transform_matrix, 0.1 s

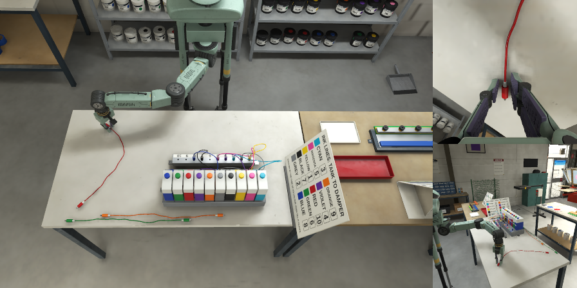R 597 -525 20, -6 -7 -100, 74 -67 0, 23. Base. Camera 1550 -20 1434, -51 4 -86, 3 100 3
matrix: 0.666 0.744 -0.056 0.597 0.741 -0.668 -0.067 -0.525 -0.088 0.003 -0.996 0.020; gripper: 0.023
base: 0.000 0.000 0.000

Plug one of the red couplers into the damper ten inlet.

matrix: 0.666 0.744 -0.058 0.597 0.741 -0.668 -0.067 -0.525 -0.088 0.001 -0.996 0.019; gripper: 0.000
